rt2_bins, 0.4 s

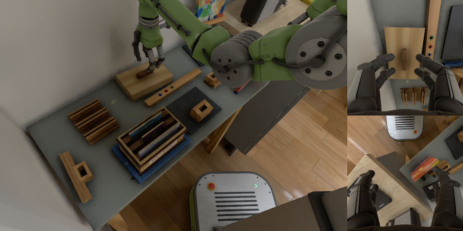R 389 -5 242, 0 0 -100, 0 100 0, 126, tips 18 -74 147, 18 74 147, -18 74 147, -18 -74 147. L 420 482 106, 0 0 -100, -82 -57 0, 45, tips 18 30 147, 18 -31 147, -18 -30 147, -18 30 146. Base. Camera -157 474 649, 54 -11 -83, -4 -99 11

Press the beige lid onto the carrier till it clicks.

0 128 128 128 128 128 128 0 128 128 128 128 128 128 128 128 128 128 128 128 130 130 108 128 128 128 190 128 122 128 128 134 128 128 134 128 128 123 128 128 128 128
